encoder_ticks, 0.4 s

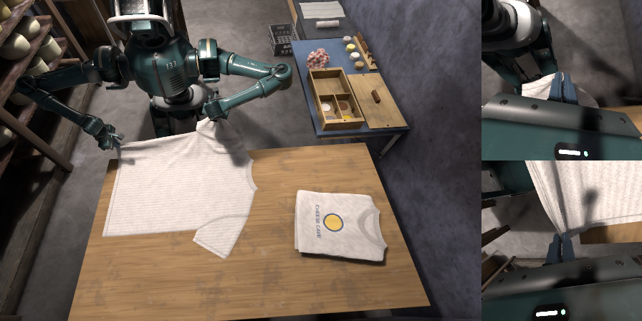R joints 92 78 -115 136 -95 81 -32, 241 -289 88, -23 0 -97, 97 -1 -23, 5. L joints 100 63 -108 137 -56 93 -128, 174 221 192, -64 1 -77, 25 95 -20, 4. Torso joints 407. Base. Camera 983 295 1060, -52 2 -85, 7 100 -3
3099,2937,739,3601,969,2973,1688,5,3186,2769,815,3612,1410,3108,596,4,407,0,0,2048

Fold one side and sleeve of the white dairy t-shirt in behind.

3108,2902,754,3550,1033,2998,1665,6,3220,2735,815,3538,1447,3140,549,5,406,0,0,2048
